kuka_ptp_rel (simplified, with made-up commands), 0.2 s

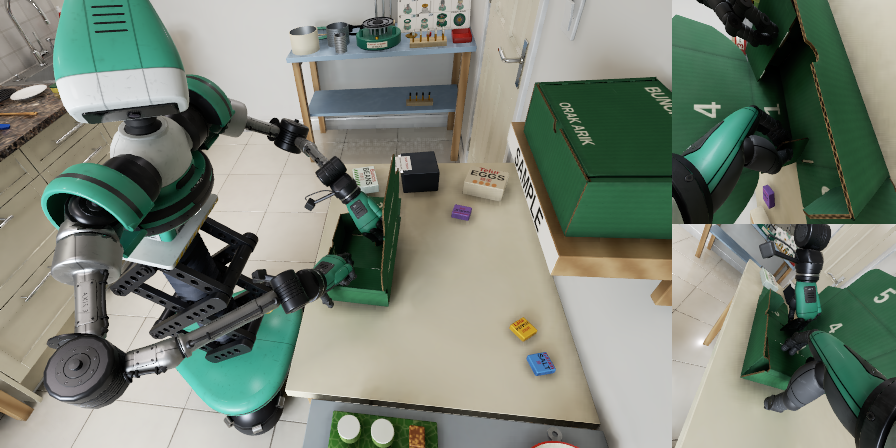R joints 65 63 -66 110 103 -42 -48, 495 -122 72, 17 21 -96, 24 94 24, 81, tips 16 0 125, 24 94 125, 6 96 125, -10 40 66, -21 39 59. L joints 55 35 -56 107 31 -68 -15, 569 78 48, 43 33 -84, -47 88 11, 0, tips 15 -38 123, 23 -52 125, 6 -49 125, -10 -43 56, -22 -42 51. Torso joints 191. Base. Camera 681 -637 784, -23 69 -69, 97 20 -11

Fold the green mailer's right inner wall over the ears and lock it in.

R: PTP_REL {A1 0.50, A2 -1.57, A3 0.44, A4 -2.02, A5 1.67, A6 -2.51, A7 -2.68}
R: GRIP(59.8)
R: SET_thumb({thumb_x -0.9, thumb_y 7.6, thumb_z 0.7})
R: SET_index({index_x 0.1, index_y -7.1, index_z 0.9})
R: SET_middle({middle_x 0.0, middle_y -6.3, middle_z -0.1})
L: PTP_REL {A1 0.18, A2 -0.08, A3 0.06, A4 -0.16, A5 0.18, A6 -0.06, A7 -0.13}
